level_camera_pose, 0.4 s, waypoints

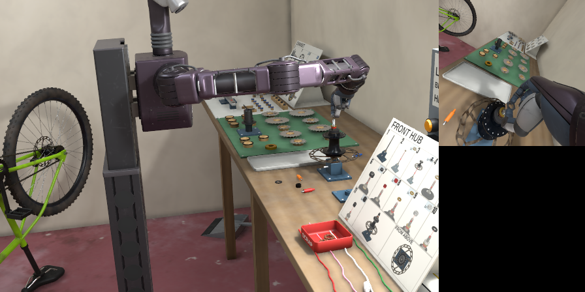R 333 478 1730, -18 98 1, 1 0 100, 6, tips 15 25 90, 15 50 92, 6 37 55, -8 35 48, -18 34 44. Base. Camera 673, -2 30 95, 100 6 0
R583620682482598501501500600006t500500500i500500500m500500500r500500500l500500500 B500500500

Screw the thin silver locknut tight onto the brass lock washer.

R584622683483598500501500600000t500503499i501495498
